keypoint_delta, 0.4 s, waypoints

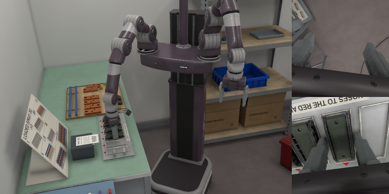R -224 1001 1429, 1 100 1, 19 1 -98, 50. L 362 738 1275, 0 100 0, 91 0 -42, 94. Base. Camera 1031, -3 48 88, 100 5 0

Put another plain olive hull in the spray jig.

R499472502502501494500500503 L500500500499500500499500500 B500500500
